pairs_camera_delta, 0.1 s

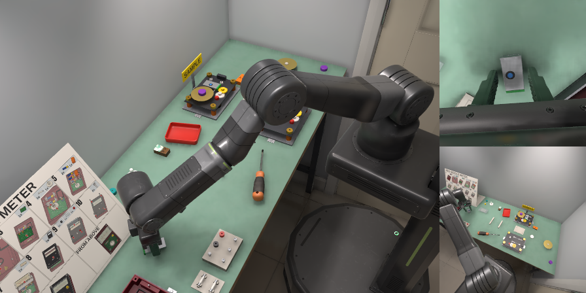R -173 253 1039, 5 68 73, 28 70 -66, 44. Base. Camera 947, -5 -68 -73

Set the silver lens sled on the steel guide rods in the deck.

position x=+0 y=+3 z=+4 rotation rx=+0.0 ry=+0.0 rz=+0.1 | base forward=+0 left=+0 turn_left=+0.0
